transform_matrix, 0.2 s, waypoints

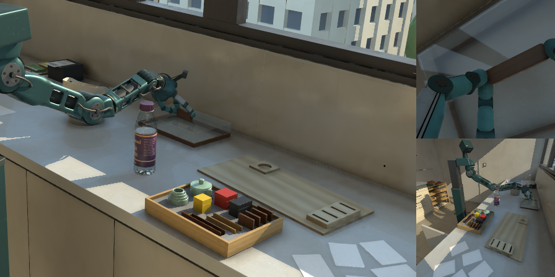R 806 -228 950, 58 -26 -77, -81 -18 -55, 43, tips 0 -6 152, 67 39 153, -6 3 152. Base. Camera -1273 -991 1663, 90 27 -35, 32 -95 7
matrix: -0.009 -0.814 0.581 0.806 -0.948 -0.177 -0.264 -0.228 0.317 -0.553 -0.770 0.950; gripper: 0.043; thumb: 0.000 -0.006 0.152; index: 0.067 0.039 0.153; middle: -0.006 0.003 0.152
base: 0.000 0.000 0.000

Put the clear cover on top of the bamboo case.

matrix: -0.011 -0.812 0.584 0.806 -0.947 -0.179 -0.267 -0.228 0.321 -0.555 -0.767 0.976; gripper: 0.028; thumb: 0.000 0.015 0.139; index: 0.031 0.018 0.154; middle: 0.020 -0.012 0.131
